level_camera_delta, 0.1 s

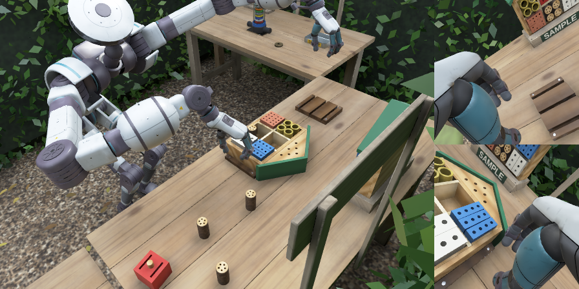R 5 813 844, 0 100 1, 93 0 -37, 47, tips 21 24 153, 30 92 155, 6 91 155. L 410 696 1321, 1 100 0, -68 1 73, 51, tips 21 -23 153, 30 -94 155, 6 -94 154. Camera 940, -5 68 73, 100 7 0

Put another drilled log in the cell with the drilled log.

R477501447499504501500t500500500i500500500m500500500 L499501500500500500500t500500500i500500500m500500500
